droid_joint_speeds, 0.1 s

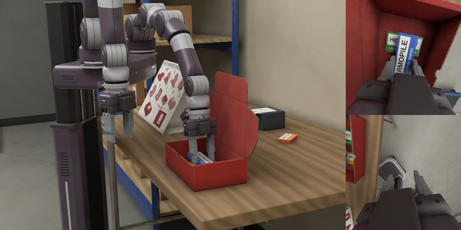R joints 55 15 43 112 0 9 -31, 217 -415 162, 0 0 -100, -42 -91 0, 55. L joints -50 74 13 53 2 29 -6, 414 -243 51, 11 -16 -98, -81 -58 1, 44. Torso joints 817. Base. Camera 717 -1515 494, -29 93 -23, 96 29 -3

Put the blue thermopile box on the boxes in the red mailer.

[0.00, 0.00, 0.00, 0.00, 0.00, 0.00, 0.01, 0.41, 0.01, 0.04, 0.00, -0.03, 0.01, -0.01, -0.01, 0.62, 0.000, 0.000, 0.000, 0.00]
